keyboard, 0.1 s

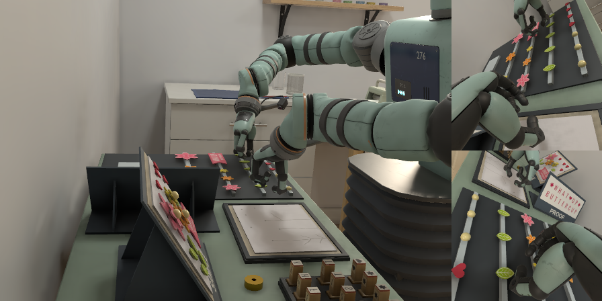R 64 312 1090, 9 99 -11, -41 -7 -91, 9, tips 14 24 89, 15 54 90, 5 37 62. L 98 312 879, 5 99 13, 68 6 -73, 10, tips 14 -22 90, 15 -54 91, 5 -36 62. Base. Camera 1152, 1 26 97, 100 -5 0

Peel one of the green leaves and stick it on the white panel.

R> a3 r1 w17 i1 q4 j1 z3 L> a2 w12 k1 e4 j1 z2
